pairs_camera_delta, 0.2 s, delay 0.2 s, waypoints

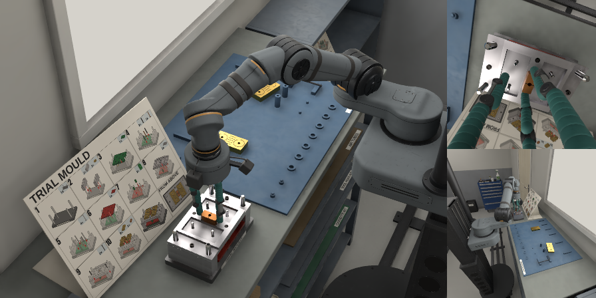R -26 143 1663, 6 71 71, 53 58 -62, 47. Base. Camera 1331, -1 -74 -67

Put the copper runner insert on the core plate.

position x=-2 y=+3 z=-2 rotation rx=-0.2 ry=+0.0 rz=+0.3 grip=-9 | base forward=+0 left=+0 turn_left=+0.0
